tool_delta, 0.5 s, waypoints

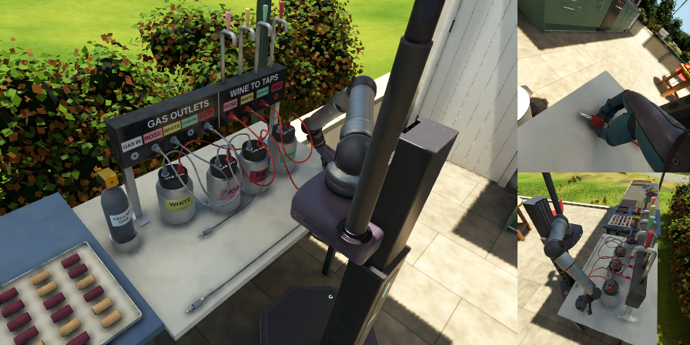R 375 978 1285, 3 100 5, 87 0 -49, 10, tips 14 34 124, 24 61 126, 6 59 125, -10 40 60, -21 39 54. Base. Camera 993, 3 62 78, 100 -5 0

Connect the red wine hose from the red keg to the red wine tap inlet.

R504504463500500495490t504529488i498484494m500488494r499502497l500501498 B500500500
